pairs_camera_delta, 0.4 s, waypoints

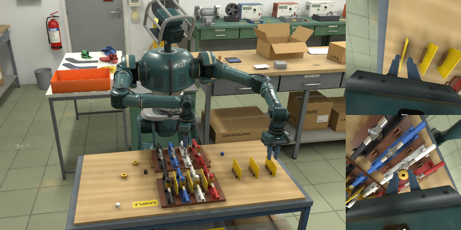R 62 133 1558, 0 90 44, 26 -42 87, 25. L 445 186 1478, 0 90 43, -99 7 -15, 21. Base. Camera 903, 0 -90 -44

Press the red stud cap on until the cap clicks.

R: position x=+0 y=+5 z=+4 grip=-8 | L: rotation rx=+0.1 ry=+0.3 rz=+0.3 | base forward=+1 left=+0 turn_left=-0.1
